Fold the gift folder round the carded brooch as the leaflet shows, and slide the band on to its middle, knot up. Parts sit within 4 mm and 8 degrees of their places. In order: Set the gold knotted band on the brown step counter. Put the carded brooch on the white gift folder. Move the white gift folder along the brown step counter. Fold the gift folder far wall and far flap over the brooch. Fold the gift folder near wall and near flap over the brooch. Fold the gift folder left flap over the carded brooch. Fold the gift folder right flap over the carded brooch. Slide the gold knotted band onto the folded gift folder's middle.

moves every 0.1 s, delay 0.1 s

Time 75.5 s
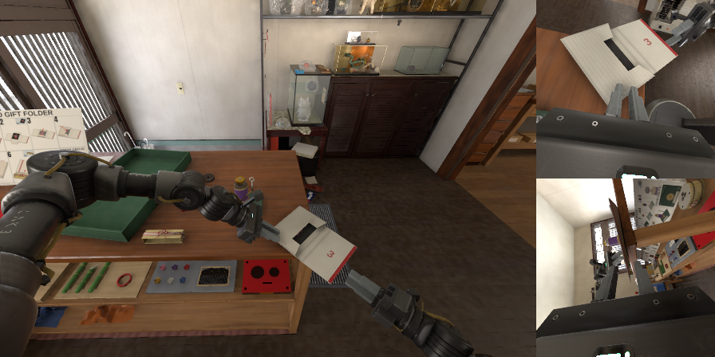C538 R554642321429500570501600500030e647602245 L508636348577564498497500400013e398568333

R475500525
R480500520
R485500515
R492500509
hold
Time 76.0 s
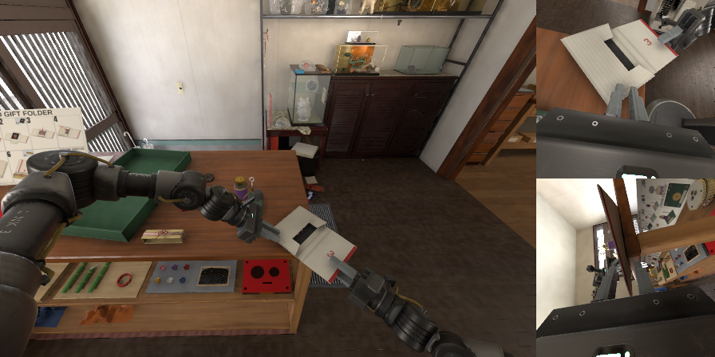C538 R544642331430500571500600501030e639609255 L508636348577564498497500400013e399568333

hold
hold
hold
R500501500
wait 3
R500501500500500500495
hold
R500501501500500500495
R500500501500500500495
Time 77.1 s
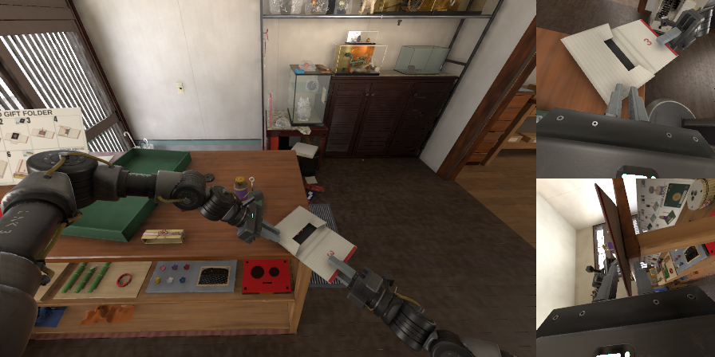C538 R544642331430500571500600501025e639609255 L508636348577564498497500400013e399568333

R500500501500500500495
hold
R500500500499500500495
hold
R500500500500500500495
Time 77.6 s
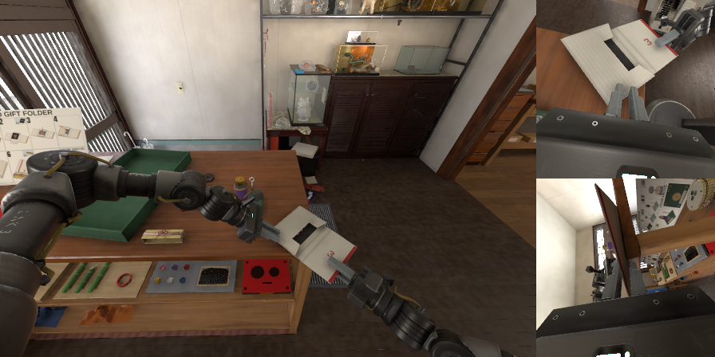C538 R544642331430500571500600500015e639609255 L508636348577564498497500400013e399568333

hold
R500501501500500500497
hold
R500500501500500500497
hold
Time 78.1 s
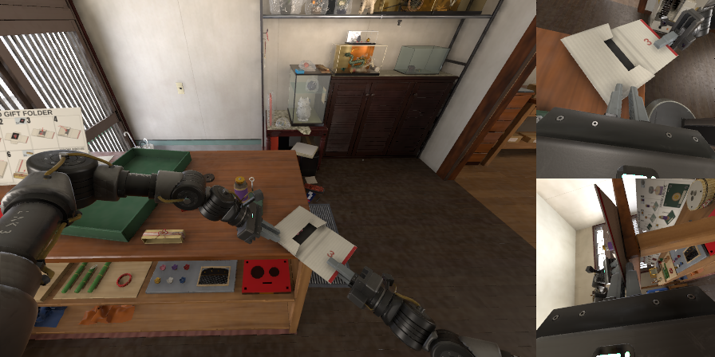C538 R544642331430500571500600500002e639609255 L508636348577564498497500400013e399568333

hold
hold
L496500502
L493495505
L486484512
L480477515
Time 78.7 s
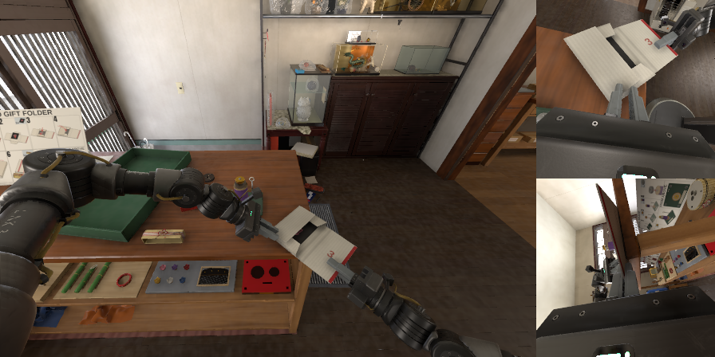C538 R544642331430500571500600500001e639609255 L507634349576565497497500400013e398567333

L479482508500500505500
L483493497500499510500
R502500500500496500500 L485499490500499512500
R504500501500492500500 L484501489500498513500e504477501
R506500502500489500500 L484500489500498513500
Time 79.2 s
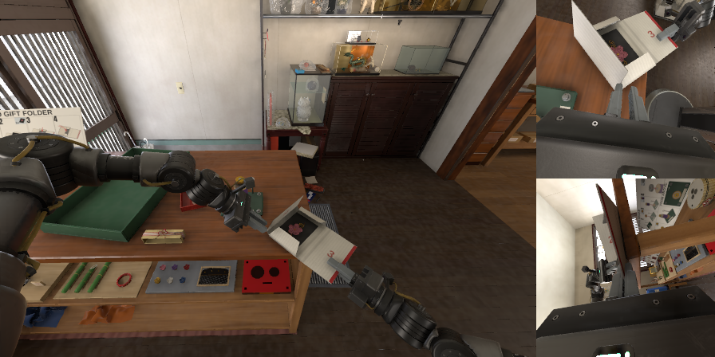C538 R544642331427500569500600500001e639609255 L497629350568574498498500400013e394558331

R506500502500487500500 L486500490501498513500
R506501503500485500500 L489500492500499513500
R506500504500484500500 L491501494500499512500
R505500506500483500500 L495500497500499508500
R505500506500483500500
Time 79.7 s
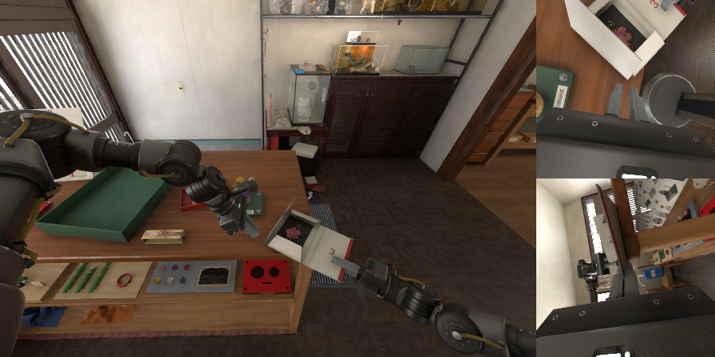C538 R547643332413499549500600500001e641603259 L491629346551586501501500400013e398548332

R503500507500483499500 L499500500
R502500508500483499500
R502500509500483500500
R501500508500483500500
R500500508500485500500
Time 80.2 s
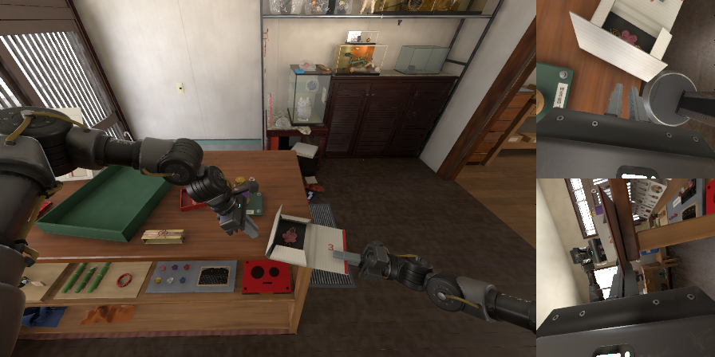C538 R549643336402499521499600500001e637599269 L491629346550587501501500400013e400547333

R499500508500486499500
R498500507500488499500
R498500505500490500500
R499500503500494500500
L500500499
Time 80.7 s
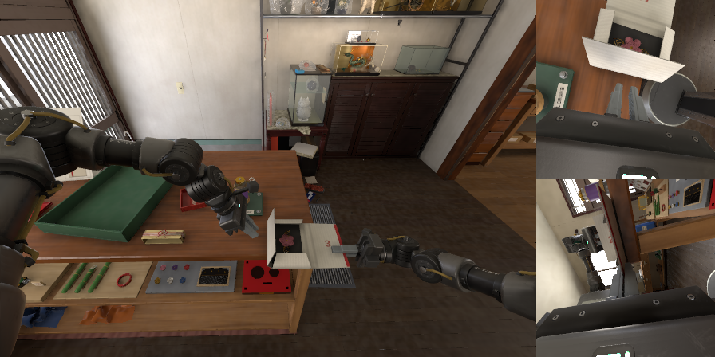C538 R548643339400500500500600500001e630598280 L491629346550587501501500400013e400547333

R500500500
hold
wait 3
L500500499
L500500498
hold
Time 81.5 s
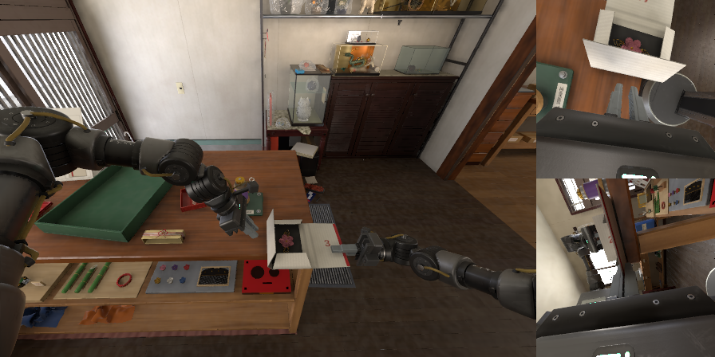C538 R548643339400500499500600500001e629598282 L491629346550587501501500400013e399547333

hold
hold
R500500500500500500525
hold
hold
hold
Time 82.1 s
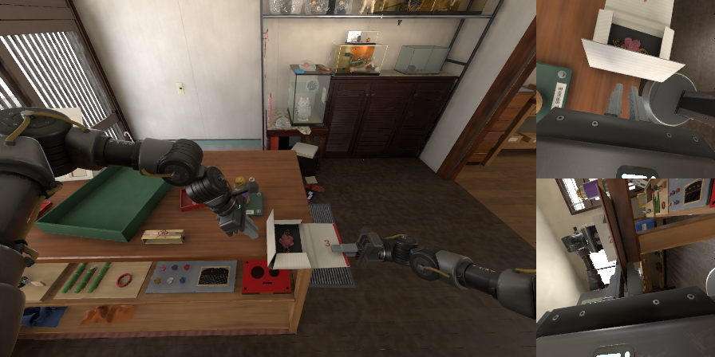C538 R548643339400500499500600500015e629598282 L491629345550587501501500400013e399547333

hold
hold
R507500500
R520500500
R531500500
R537500501
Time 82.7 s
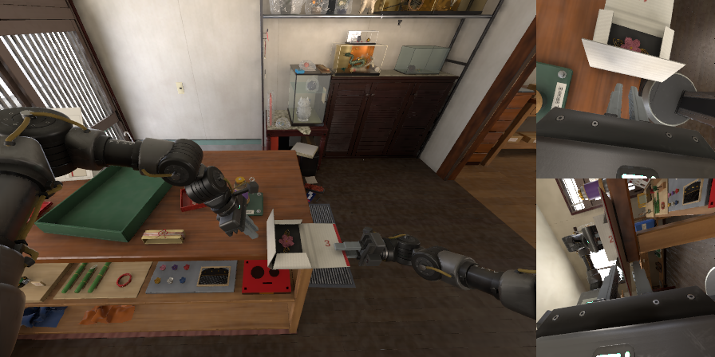C538 R551643339400500499500600500026e630598281 L491629345550587501501500400013e400547333

R530494501502499498500
R518484502505496495500
R501475503511492490500 L500500500
R485474504518487484500
R475477505524484480500
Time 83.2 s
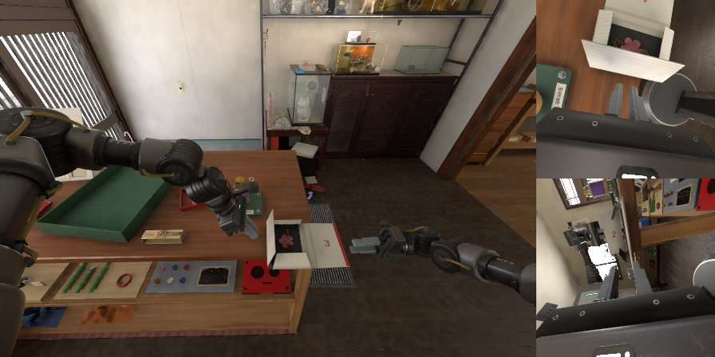C538 R563638340400507494506600507026e633590281 L491629345550587501501500400013e399547333

R471480506527483479500
R470484506528483481528
R468488505529482482500e472445526
R467493504530482484500e471455521
R465497503531482486500e474465516
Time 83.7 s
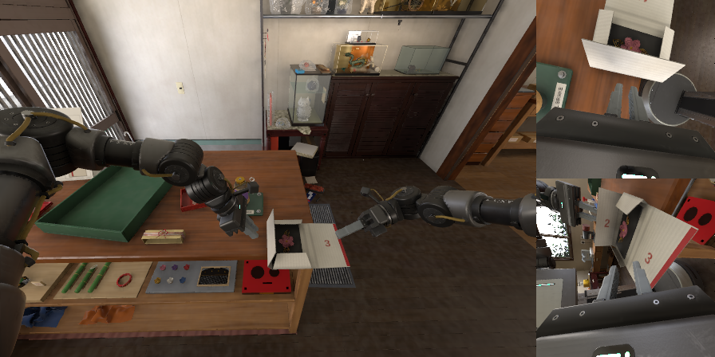C538 R549628343413545480528579554026e624558297 L491629345550587501501500400013e400547333

R465501502532483488500e478474512
R464503502533483490500e481484510
R465504501533483493500e483491509
R466504501533483495500e487495507
R469503502529485496500e487497507
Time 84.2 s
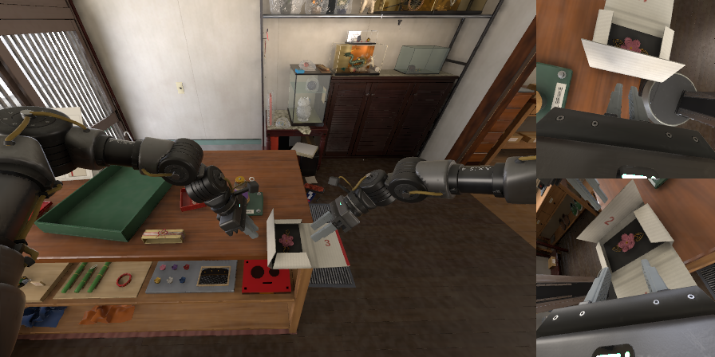C538 R531629344429570489517532593054e613546304 L491629345550587501501500400013e400547333

R474503501521489498500e487500507 L500500500
R482502501512493499500e491500505
R492502500505497500500e496499502
hold
hold
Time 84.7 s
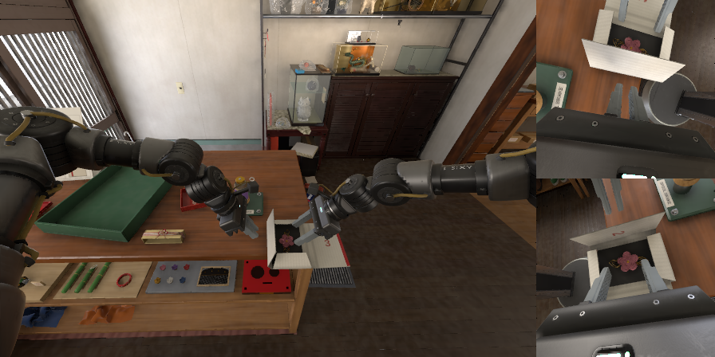C538 R520630345433575500500500600054e608546307 L491629345550587501501500400013e400547333

R500499500
hold
hold
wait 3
R491511501500501500497
R483521502
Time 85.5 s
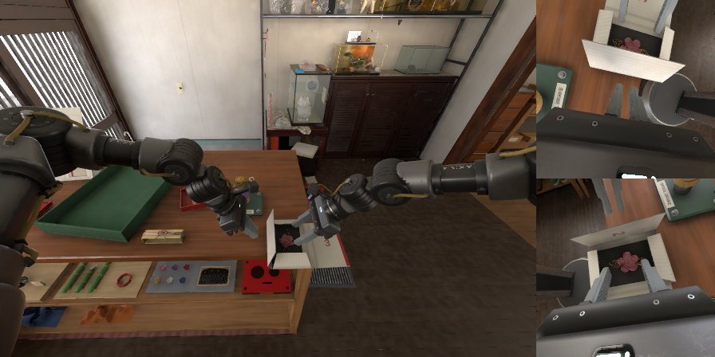C538 R520630345433574500500500600054e608545307 L491629345550587501501500400013e399547333

R481524502
R486517502
R493509500
hold
R500500500
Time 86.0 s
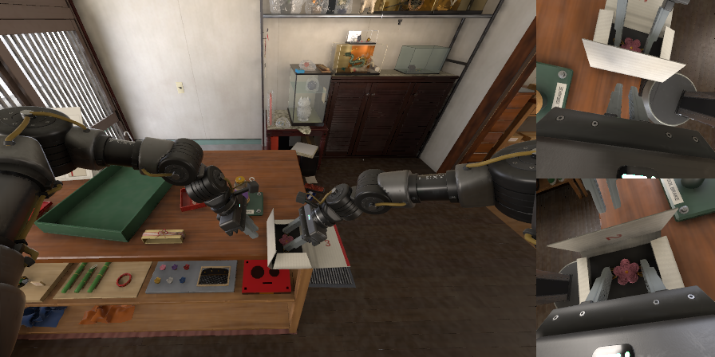C538 R513639346433574500501500600051e602552310 L491629345550587501501500400013e400547332

hold
hold
R500500500500500500485
R500500499
hold
hold
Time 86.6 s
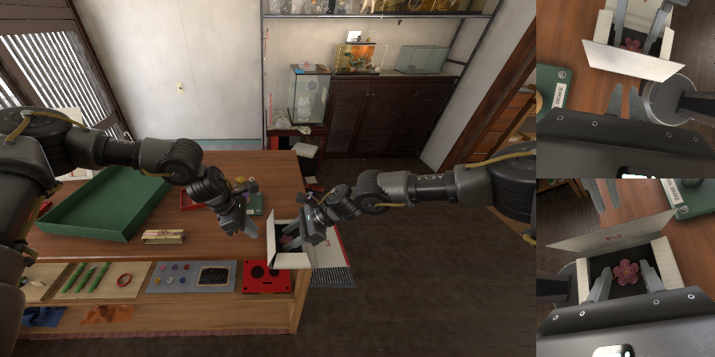C538 R513639346433574501501500600043e602552310 L491629345550587501501500400013e399547333

hold
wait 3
R500497500
R501495499
R504496498500499500500
R506499496500498500500
